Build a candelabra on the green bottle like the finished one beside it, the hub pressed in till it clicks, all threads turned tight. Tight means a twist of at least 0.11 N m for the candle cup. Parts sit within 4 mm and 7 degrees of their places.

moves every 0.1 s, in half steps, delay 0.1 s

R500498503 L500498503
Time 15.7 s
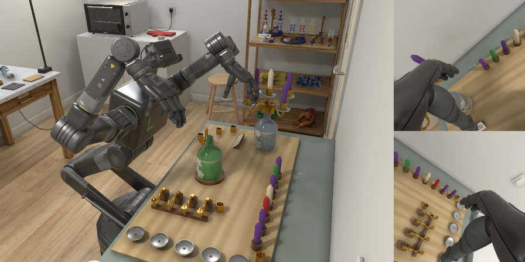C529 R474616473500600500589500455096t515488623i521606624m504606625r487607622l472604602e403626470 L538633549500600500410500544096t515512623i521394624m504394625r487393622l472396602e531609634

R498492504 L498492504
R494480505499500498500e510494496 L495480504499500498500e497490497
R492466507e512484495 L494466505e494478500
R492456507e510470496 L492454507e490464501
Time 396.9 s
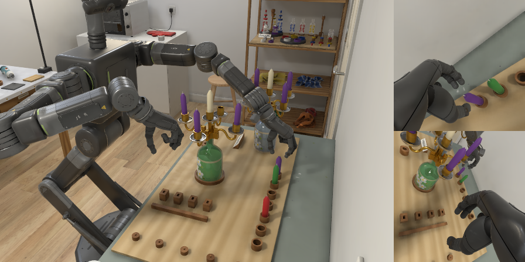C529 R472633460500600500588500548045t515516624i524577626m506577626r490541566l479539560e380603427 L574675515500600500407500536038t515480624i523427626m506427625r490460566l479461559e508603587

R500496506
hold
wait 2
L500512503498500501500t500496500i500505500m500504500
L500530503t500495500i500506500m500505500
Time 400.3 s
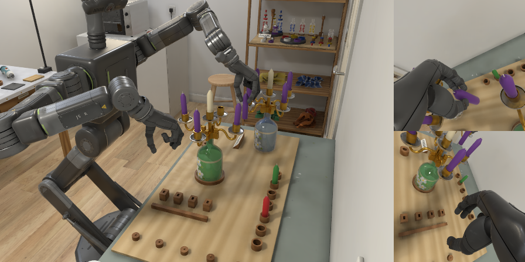C529 R472633461500600500588500548045t515516624i524577626m506577626r490541566l479539560e380602427 L536621531500600495402501521013t515470624i524443625m506441625r490458556l478459551e500564620

L412482569500524503500e477490589
L434500549500520503500e484500564
L466508525
L488504511
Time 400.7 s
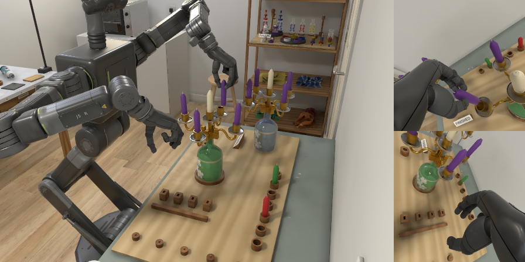C529 R472633461500600500588500548045t515516624i524577626m506577626r490541566l479539560e380603427 L520617543499600495406501535013t515470624i524443625m506441625r490458556l478459551e497563634

hold
hold
hold
hold
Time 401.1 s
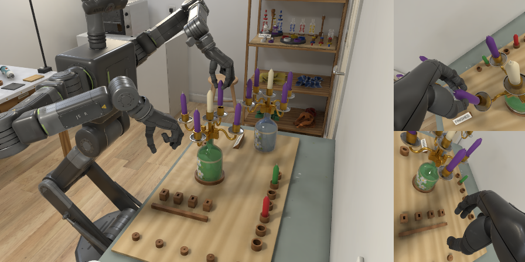C529 R472633460500600500588500548045t515516624i524577626m506577626r490541566l479539560e380603427 L520618543498600495407500536013t515470624i524443625m506441625r490458556l478459551e497563634

hold
L497500500499500496500
L496504498498500491500
L494504500499500490500
L494504500499500490500t501487496m500505498
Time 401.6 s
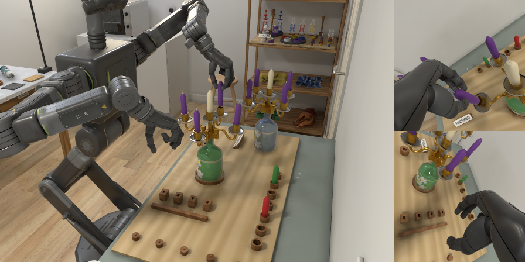C529 R472633461500600500588500548045t515516624i524577626m506577626r490541566l479539560e380603427 L519619543502600495407504536013t515470624i524443625m506441625r490458556l478459551e497563634

L497504500
L498506501
L500506503
L500508503
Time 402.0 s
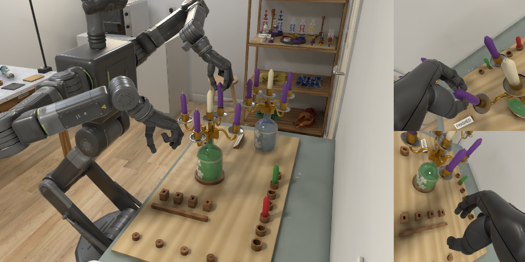C529 R472633461500600500588500548045t515516624i524577626m506577626r490541566l479539560e380603427 L519620542505600495407507536013t515469624i524443625m506441625r490458556l478459551e497563633

L500508503
L500510503
L500508503
L500510503
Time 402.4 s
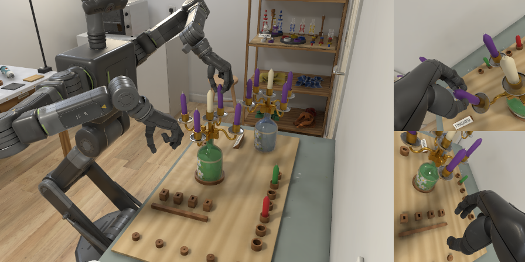C529 R472633461500600500588500548045t515516624i524577626m506577626r490541566l479539560e380603427 L519622542505600494407507536013t515469624i524443625m506441625r490458556l478459551e498564633

L500510503
L500510503
L498508501
L498508501
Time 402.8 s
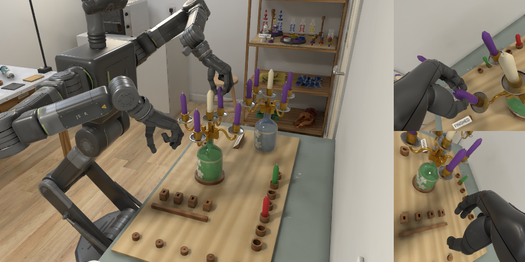C529 R472633461500600500588500548045t515516624i524577626m506577626r490541566l479539560e380603427 L519624542505600494407507536013t515469624i524443625m506441625r490458556l478459551e498565633

hold
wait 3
Lt501494498i499504498m500502499
L500498503t499500500i500501500m500501500
Lt500501500i500499500m500499500
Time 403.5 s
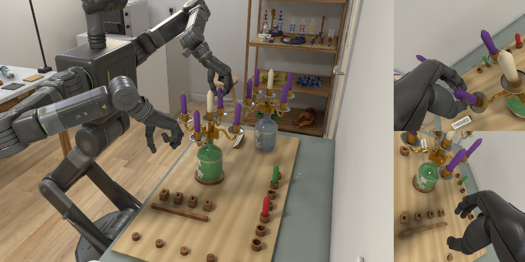C529 R472633461500600500588500548045t515516624i524577626m506577626r490541566l479539560e380603427 L519625542505600494407507536014t514470624i524442625m506440625r490458556l478459551e498565632

L500494503t500501500i500498500m500498500
L500486503t500501500i500497500m500497500
L500476503t500502500i500497500m500497500
L500460503t500508500i500489500m500491500r500500503l500501501e487480503
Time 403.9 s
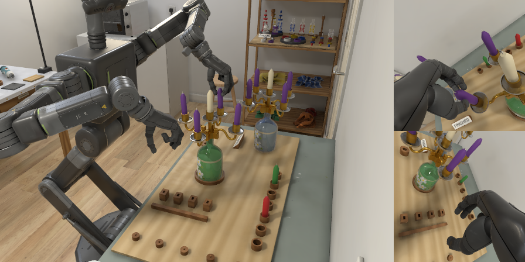C529 R472633461500600500588500548045t515516624i524577626m506577626r490541566l479539560e380603427 L519623542505600494407506536019t514472624i524439625m506437625r490458556l478459551e498564633

L502448509t501513500i500484500m500486500r500501504l501502505
L509446537500506500500t501510500r501503504l500501504
L516456571501516502500t501505500r500501505l500501503
L514478604503532503500t500501500r500501505l500500502
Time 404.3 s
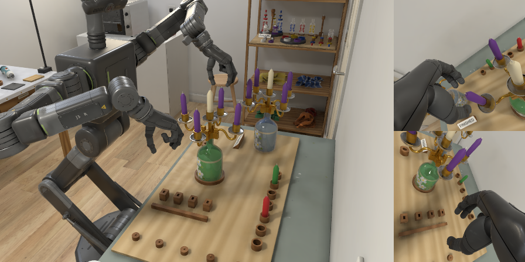C529 R472633460500600500588500548045t515516624i524577626m506577626r490541566l479539560e380602427 L521613548504600495409506540045t515483624i524424625m506424625r490460561l478460555e494564641

L504506624504546502500e461572638
L489540624504558502500l501500502e451592638
L477566613505568503500r500500502e445602622
L473580603507576502500l500500502e440602602
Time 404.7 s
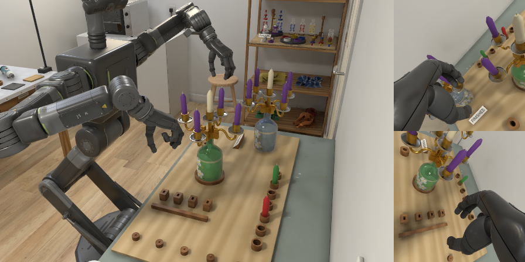C529 R472633461500600500588500548045t515516624i524577626m506577626r490541566l479539560e380603427 L519619572501600496429503571045t515484624i524423625m506423625r490460565l479461558e485580668

L479580595506576500500l500500502
L489562576504560499500
L498540555503542500500
L501518528503522500500
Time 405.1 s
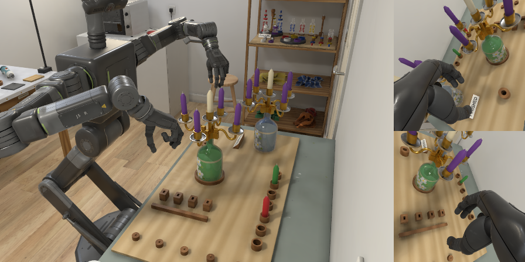C529 R472633461500600500588500548045t515516624i524577626m506577626r490541566l479539560e380603427 L516632586500600499462501592045t515484624i524423625m506423625r490460566l478461559e477593679

hold
hold
hold
hold
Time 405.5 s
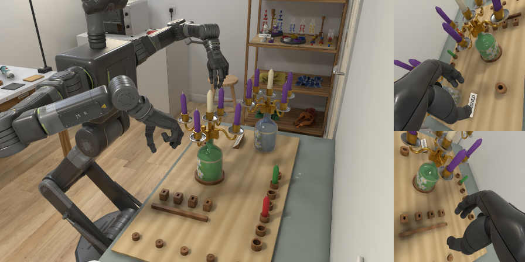C529 R472633461500600500588500548045t515516624i524577626m506577626r490541566l479539560e380603427 L516633589500600500467500595045t515484624i524423625m506423625r490460566l478461559e475596680

hold
hold
L502500499
hold
L502500499
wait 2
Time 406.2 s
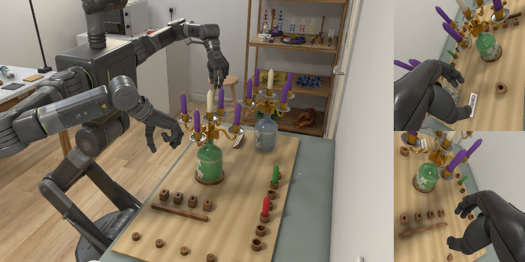C529 R472633461500600500588500548045t515516624i524577626m506577626r490541566l479539560e380603427 L516633588500600500467500595045t515484624i524423625m506423625r490460566l478461559e475595680

hold
hold
hold
hold
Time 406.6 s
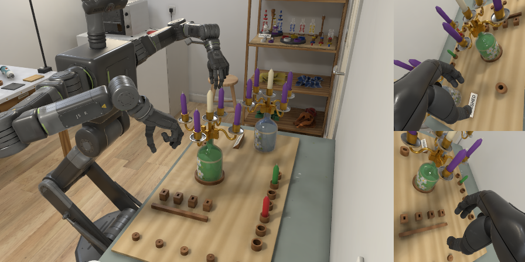C529 R472633461500600500588500548045t515516624i524577626m506577626r490541566l479539560e380603427 L516633588500600500467500595045t515484624i524423625m506423625r490460566l478461559e475595680

hold
hold
hold
hold
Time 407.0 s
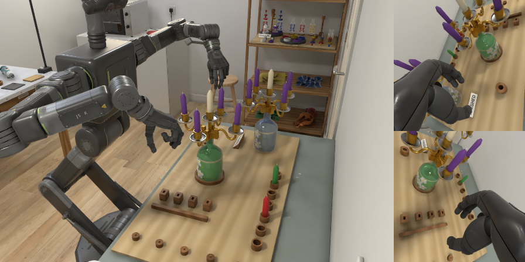C529 R472633461500600500588500548045t515516624i524577626m506577626r490541566l479539560e380603427 L516633588500600500467500595045t515484624i524423625m506423625r490460566l478461559e475595680

done
